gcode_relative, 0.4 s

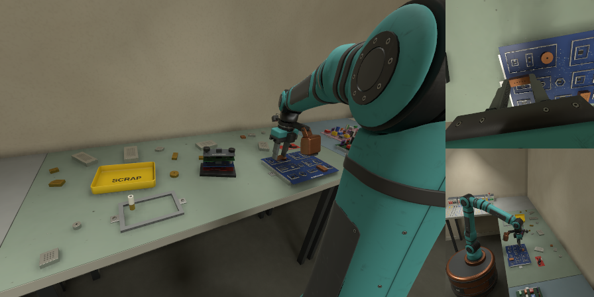R 477 -431 64, 1 0 -100, -15 -99 0, 40. Base. Camera 80 245 436, 67 -60 -44, -64 -77 8

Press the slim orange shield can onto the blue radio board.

G91 G1 X-16.1 Y1.9 Z-10.6 A-0.2 B0.2 C-1.4 S0.5
